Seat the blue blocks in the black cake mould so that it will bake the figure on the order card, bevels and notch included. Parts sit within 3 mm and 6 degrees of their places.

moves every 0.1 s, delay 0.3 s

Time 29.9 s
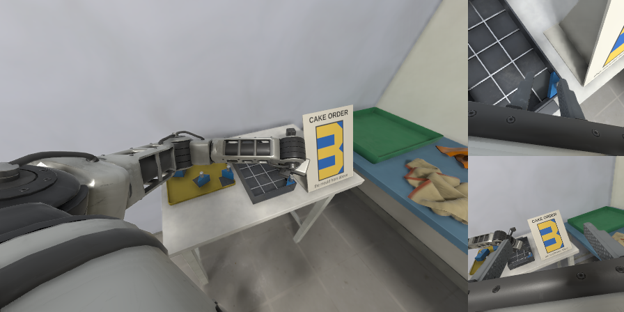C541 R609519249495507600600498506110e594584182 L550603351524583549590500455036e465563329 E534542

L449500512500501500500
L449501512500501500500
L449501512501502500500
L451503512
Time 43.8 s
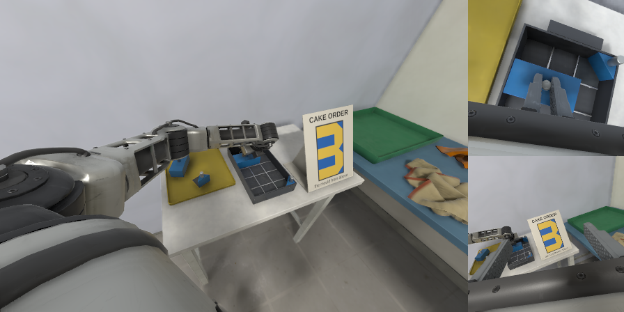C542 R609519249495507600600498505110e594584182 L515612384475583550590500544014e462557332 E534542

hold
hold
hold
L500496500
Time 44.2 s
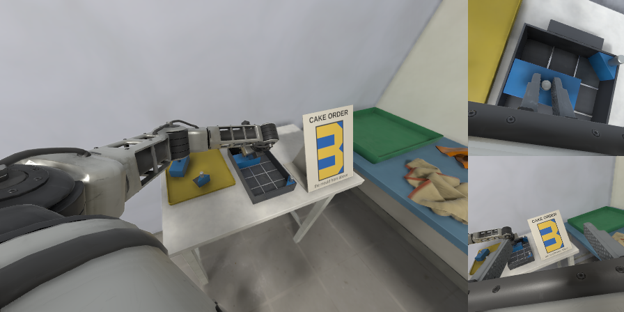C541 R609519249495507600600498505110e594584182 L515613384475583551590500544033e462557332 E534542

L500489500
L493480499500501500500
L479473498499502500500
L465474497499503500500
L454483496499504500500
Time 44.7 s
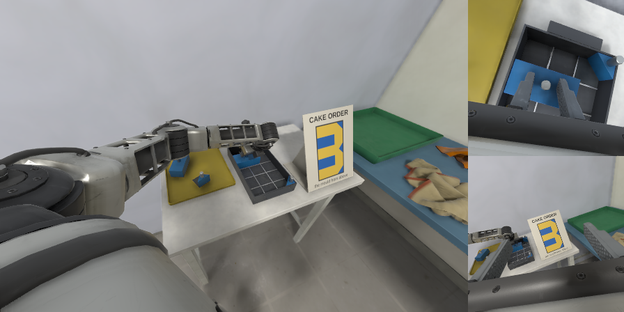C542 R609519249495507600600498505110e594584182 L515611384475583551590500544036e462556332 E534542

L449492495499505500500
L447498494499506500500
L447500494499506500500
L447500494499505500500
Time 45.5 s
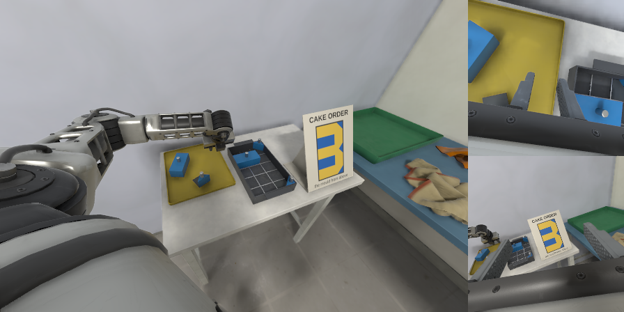C542 R609519249495507600600498506110e594584182 L480600380482584552595500532036e422546327 E534542

L450503494499505500500
L455505495499505500500
L465507497499504500500
L478508498500502500500
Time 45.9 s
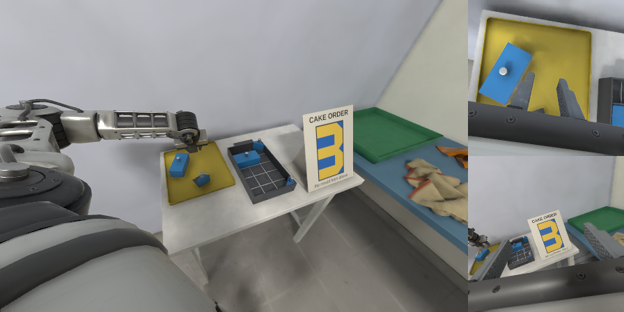C542 R609519249495507600600498506110e594584182 L457601378487584552597500525036e404535315 E534542

L489508499
hold
L499501500500500500500
hold
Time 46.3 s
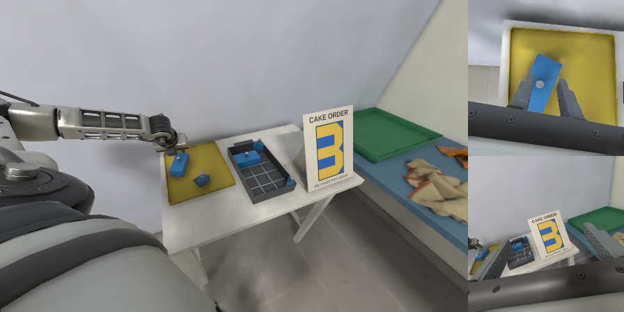C541 R609519249495507600600498506110e594584182 L442603377490585552598500519036e397527307 E534542

hold
L501508500
L501515501
L500518500
L500516500
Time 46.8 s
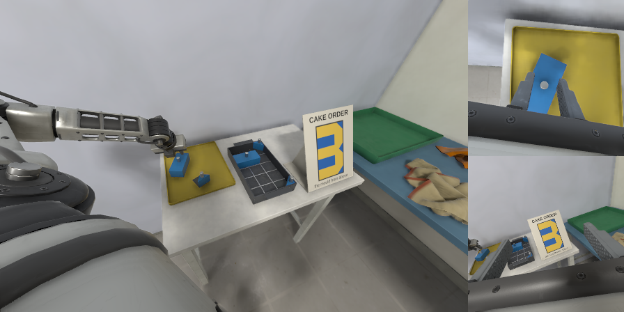C541 R609519249495507600600498505110e594584182 L441604376490585552598500519036e396527307 E534542

L500511500
L500506500
L500503500
hold
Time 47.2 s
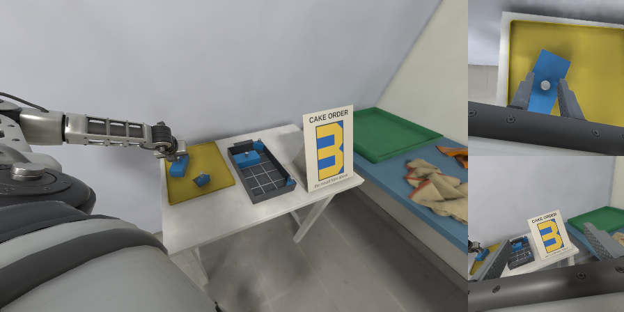C542 R609519249495507600600498505110e594584182 L441611377490585552598500519036e398530309 E534542

hold
L500500500500500500464
hold
hold
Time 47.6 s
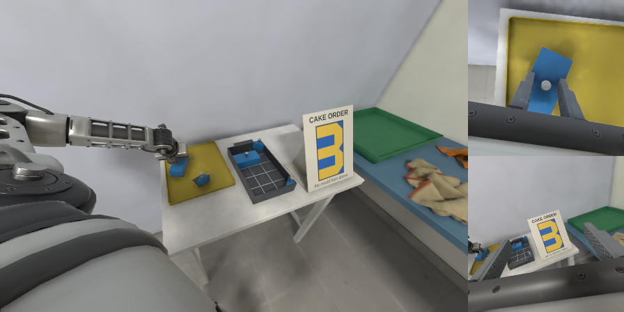C541 R609519249495507600600498505110e594584182 L441613377490585552598500519036e398530309 E534542

hold
L500498500
L500491500
L501481500
L506466499500502500500
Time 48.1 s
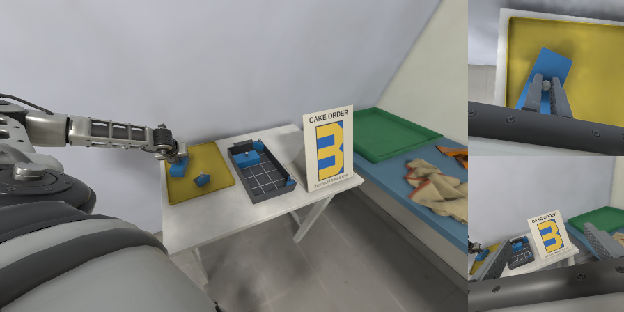C541 R609519249495507600600498505110e594584182 L441613377490585552598500519014e398530309 E534542

L513456497500505500500
L527460494500511500500
L541471491500516500500
L549484490500519500500
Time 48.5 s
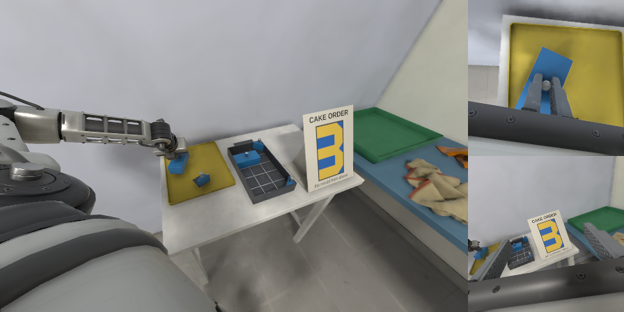C542 R609519249495507600600498505110e594584182 L442605376490585552598500518014e397527307 E534542

L550494490500520500500
L550498490500520500500
L551499489500520499500
L551500488500520499500
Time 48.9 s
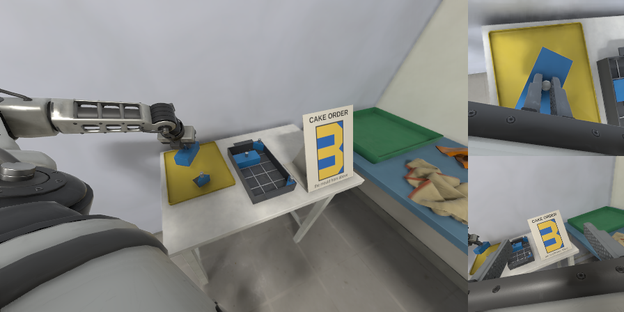C542 R609519249495507600600498505110e594584182 L458592373501585553600500497014e397527308 E534542

L550500488500520500500e520513519
L550500489500520500500
L550499489501520499500
L549500488500519499500
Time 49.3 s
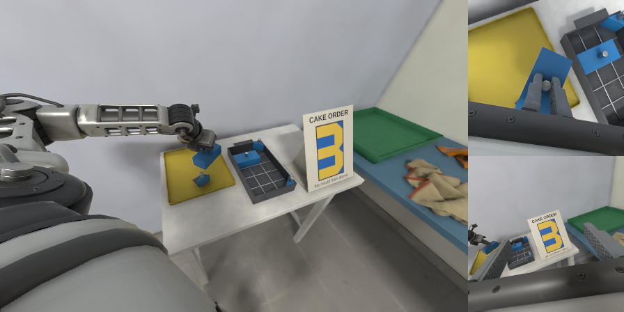C542 R609519249495507600600498505110e594584182 L479592368517585550595500468014e403534315 E534542

L550500488500519500500
L550501488500520500500
L549502488500520499500
L546506489500518499500
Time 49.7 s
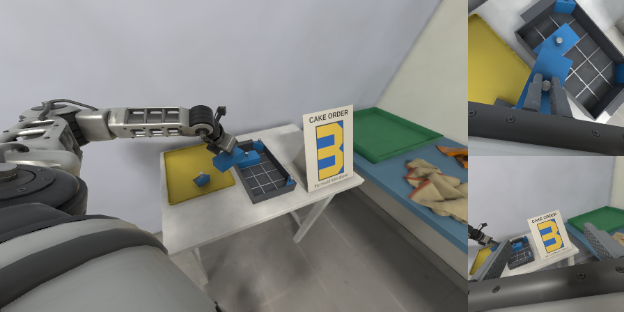C542 R609519249495507600600498505110e594584182 L500592363531585544582500442014e413540323 E534542

L540511490500516500500
L527514493500511500500
L513513497
L503508499500501500500
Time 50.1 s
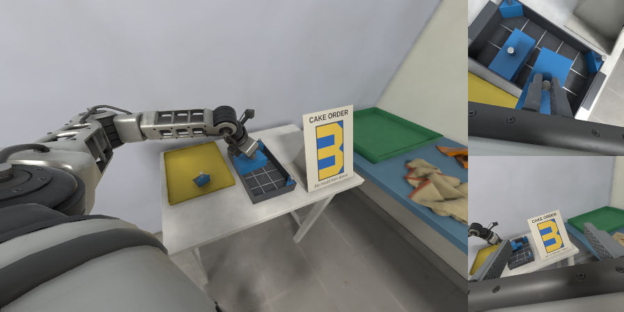C541 R609519249495507600600498505110e594584182 L521593359542585533562500422014e427546329 E534542

hold
hold
L500507500
L500516500
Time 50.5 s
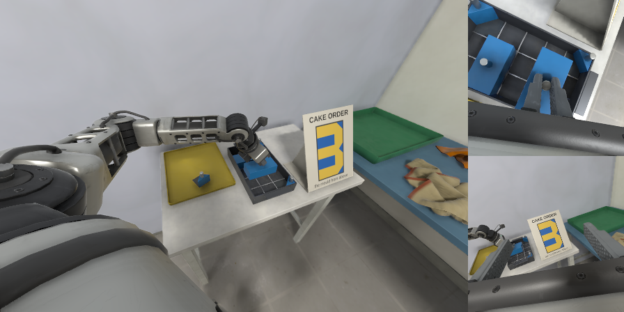C542 R609519249495507600600498505110e594584182 L529598357545585529554500416014e433550331 E534542

L499523499e500505498
L499525499
L498521499
L498515499
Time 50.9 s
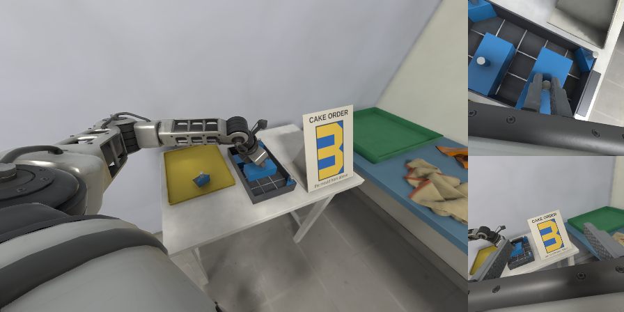C541 R609519249495507600600498505110e594584182 L529602357545585529554500416014e433551330 E534542

L498509500
L499506500
L500504500
L500504500
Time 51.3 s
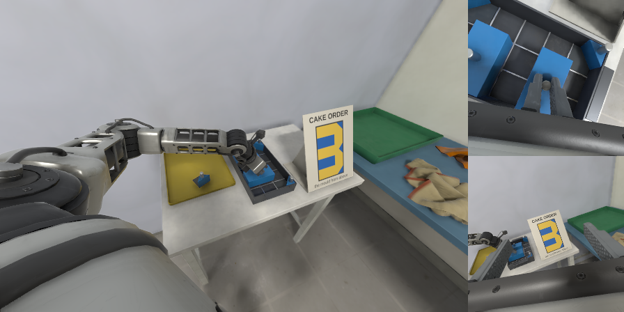C542 R609519249495507600600498505110e594584182 L528611356545585529554500416014e433554329 E534542

hold
hold
L500501500500500500522
hold
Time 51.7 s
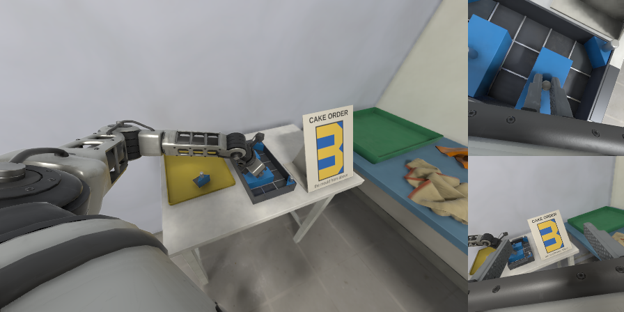C542 R609519249495507600600498505110e594584182 L528613356545585529554500416014e433555329 E534542

hold
hold
L500499500
L500492500
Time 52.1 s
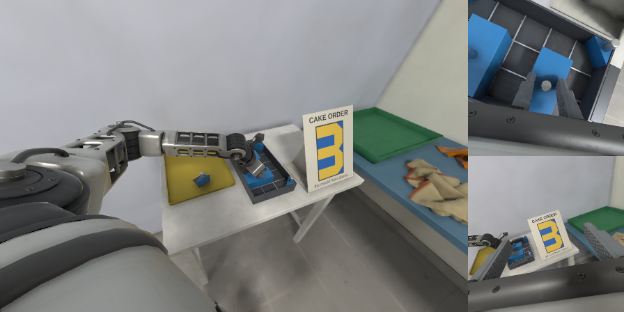C542 R609519249495507600600498505110e594584182 L528613356545585529554500416036e433555329 E534542

L497482500500501500500
L484474499500503500500
L469472499500506500500
L455479498500509500500
L448488497500510499500
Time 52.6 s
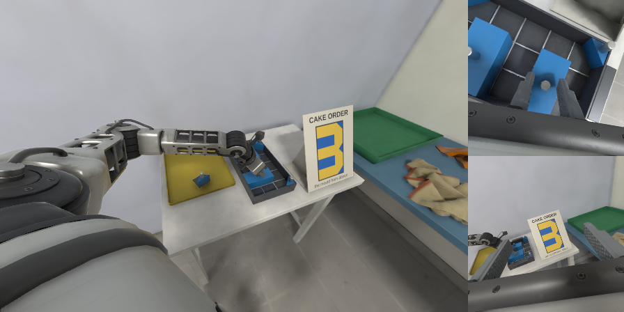C542 R609519249495507600600498505110e594584182 L527610356545585528554500416036e432553329 E534542

L445496497500511499500
L445499497500511500500
L445501497500511500500
L445502497500511500500
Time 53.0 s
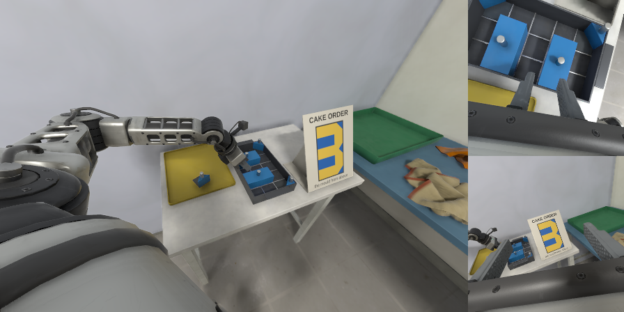C542 R609519249495507600600498506110e594584182 L510601356548584524544500410036e415543323 E534542

L448504498500511500500
L454506498500510500500
L469508498500507500500
L483509499
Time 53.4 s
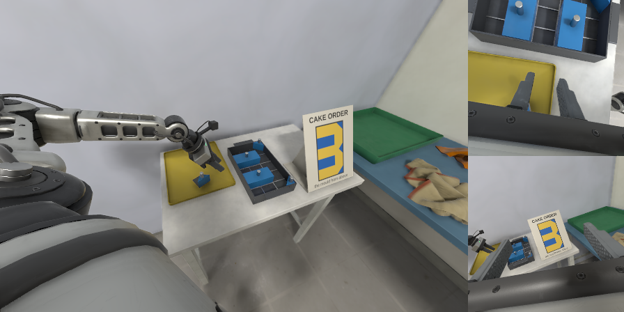C541 R609519249495507600600498506110e594584182 L487601354552584516529500404036e400531311 E534542

L493506499
hold
L500501500500501500500
L501501500
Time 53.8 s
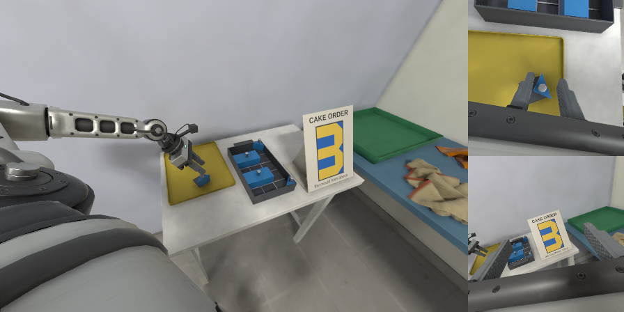C541 R609519249495507600600498505110e594584182 L473604354553584511520500402036e395525305 E534542

hold
hold
hold
L500508500
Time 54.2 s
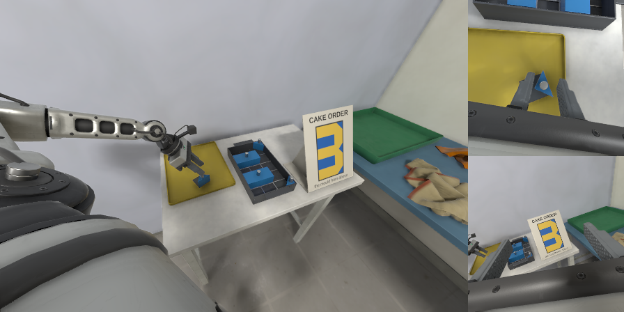C542 R609519249495507600600498505110e594584182 L472605354553584510519500402036e395525305 E534542

L500516500
L500518500
L500515500
L500511500
